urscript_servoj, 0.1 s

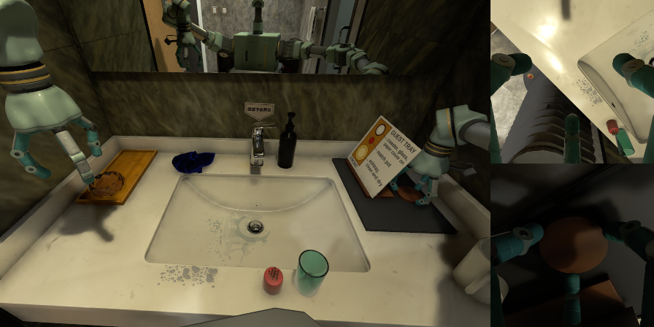R joints 100 58 -117 43 -102 97 24, 515 -623 26, 0 0 -100, -34 94 0, 67, tips 0 -40 147, 37 21 147, -36 21 147. L joints 127 40 -110 90 -101 117 -13, 498 248 253, 0 0 -100, 94 -33 0, 88, tips 0 52 147, 45 -26 147, -45 -26 147. Torso joints 252. Base. Head -10 36. Camera 112 -17 503, 79 -14 -59, -17 -98 0
servoj([1.7388, 1.0130, -2.0422, 0.7575, -1.7828, 1.6910, 0.4141]) # right
rq_move(135) # right
set_thumb([0.000, -0.040, 0.147]) # right
set_index([0.037, 0.021, 0.147]) # right
set_middle([-0.036, 0.021, 0.147]) # right
servoj([2.2236, 0.6964, -1.9195, 1.5632, -1.7702, 2.0479, -0.2218]) # left
rq_move(98) # left
set_thumb([0.000, 0.052, 0.147]) # left
set_index([0.045, -0.026, 0.147]) # left
set_middle([-0.045, -0.026, 0.147]) # left
set_torso([0.252])
set_base([0.000, 0.000, 0.0000])
set_head([-0.1738, 0.6279])

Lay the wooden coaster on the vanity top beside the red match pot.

rq_move(165) # right
set_thumb([0.000, -0.033, 0.145]) # right
set_index([0.028, 0.016, 0.145]) # right
set_middle([-0.027, 0.016, 0.145]) # right
rq_move(97) # left
set_middle([-0.046, -0.026, 0.147]) # left
set_base([0.000, 0.000, -0.0002])
